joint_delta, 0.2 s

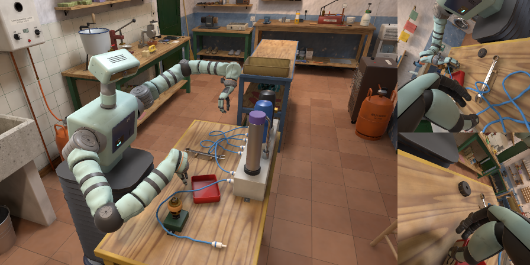R joints 62 52 -43 116 119 -85 -28, 429 -71 908, 22 10 -97, -42 91 0, 22, tips 13 22 105, 20 57 105, 5 57 105. L joints 106 87 -87 81 -68 103 50, 509 327 1062, 19 -8 -98, 35 94 0, 22, tips 13 -22 104, 20 -57 105, 5 -57 105. Torso joints 191. Base. Camera 772 -902 1662, -27 82 -50, 95 31 -2

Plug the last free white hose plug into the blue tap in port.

R476489493493475510479499t500499500i500501500m500500500 L500500500500500500500499t500501500i500500500m500499500 B500500500
